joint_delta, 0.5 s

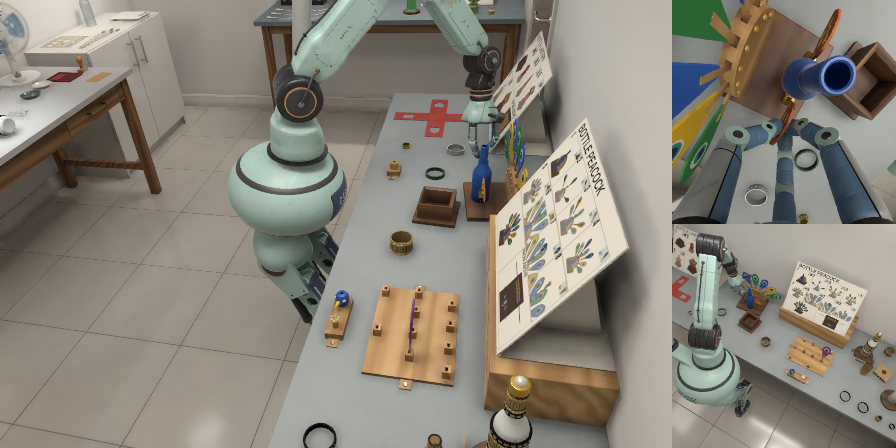R joints -23 30 108 -24 40 -140, 441 138 907, 6 -21 -98, -100 -6 -5, 0, tips 0 -9 147, 6 3 146, -5 4 145. Torso joints 286. Base. Camera 400 -1211 1650, -23 77 -59, 97 23 -8

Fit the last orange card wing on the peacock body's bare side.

R501524501486476515509t499518489i487485489m517486486
